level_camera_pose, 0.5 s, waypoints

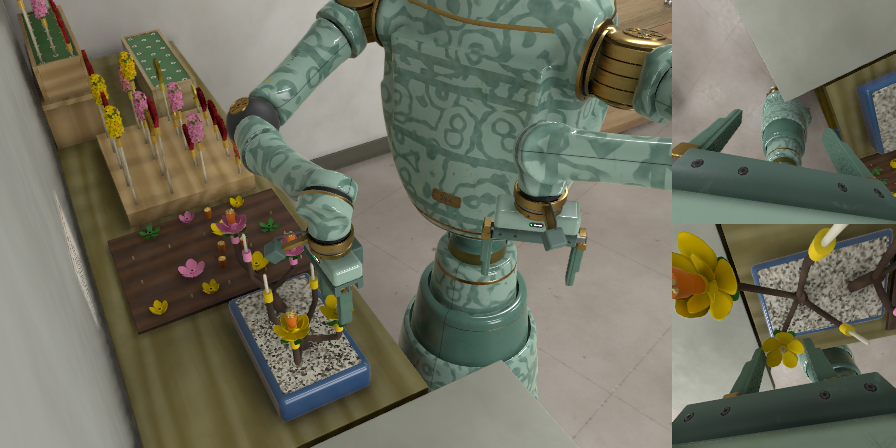R -42 758 735, 1 100 0, -44 0 90, 52. L 246 688 719, 0 100 0, -97 0 24, 110. Base. Camera 949, -4 63 78, 100 6 0
R489690434501600500456500590052 L561672430500600500403500524110 B500500500

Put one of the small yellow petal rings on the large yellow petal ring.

R489689434501600500457500590067
